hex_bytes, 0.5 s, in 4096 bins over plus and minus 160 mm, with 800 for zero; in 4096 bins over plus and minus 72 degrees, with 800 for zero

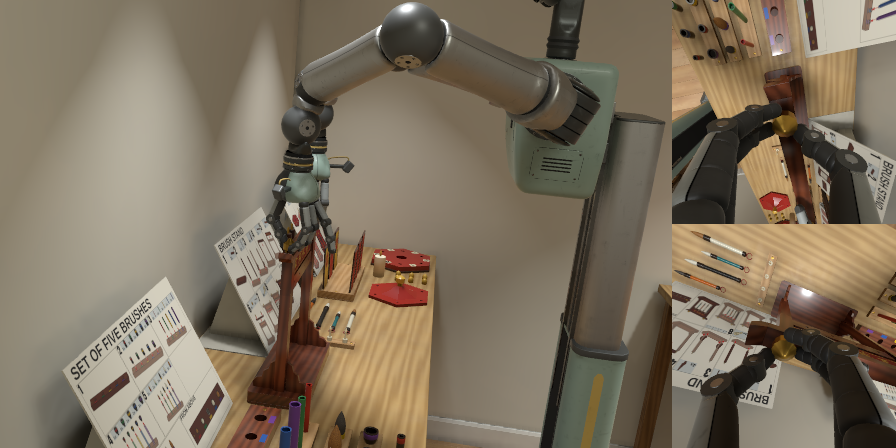R -29 388 1559, 0 100 -1, 28 -1 -96, 19, tips 0 -18 145, 23 9 146, 0 18 146, -23 84 143. L -54 390 1329, 0 100 0, -91 0 42, 17, tips 0 18 145, 23 -12 147, 0 -16 147, -23 -78 145. Base. Camera 743, 2 25 97, 100 -9 0

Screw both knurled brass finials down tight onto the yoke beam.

82F7B78027FD7FFEDAF7F8008008008008008008008008008008008008457B18027FE803ED0FBF800800800800800800800800800800800800800800800
